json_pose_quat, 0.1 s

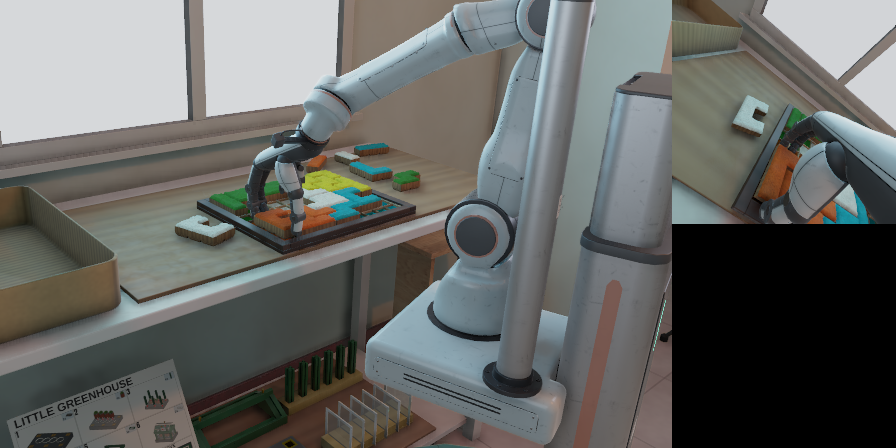R 500 -1 55, -1 0 -100, 96 -28 -1, 98, tips 21 5 177, 33 125 178, 9 124 178, -15 61 79, -31 59 72. Base. Camera -276 1069 570, 47 -80 -37, -85 -52 4
{"arm": {"position": [0.500, -0.001, 0.055], "rotation": [0.001, -0.799, -0.602, 0.004], "gripper": 0.098, "thumb": [0.021, 0.005, 0.177], "index": [0.033, 0.125, 0.178], "middle": [0.009, 0.124, 0.178], "ring": [-0.015, 0.061, 0.079], "little": [-0.031, 0.059, 0.072]}, "base": [0.000, 0.000, 0.000]}

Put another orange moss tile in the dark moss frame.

{"arm": {"position": [0.500, -0.002, 0.051], "rotation": [-0.001, -0.799, -0.602, 0.003], "gripper": 0.083, "thumb": [0.023, 0.026, 0.177], "index": [0.033, 0.113, 0.178], "middle": [0.009, 0.113, 0.177], "little": [-0.030, 0.059, 0.073]}}
